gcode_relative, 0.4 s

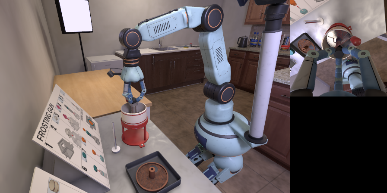R 436 72 209, 0 -1 -100, -68 -73 0, 22, tips 0 -18 146, 17 9 145, -16 9 146. Base. Camera 492 681 498, -16 -89 -42, -98 18 -2

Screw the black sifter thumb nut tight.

G91 G1 X0.4 Y0.0 Z0.0 A0.0 B-0.1 C-18.9 S6.7
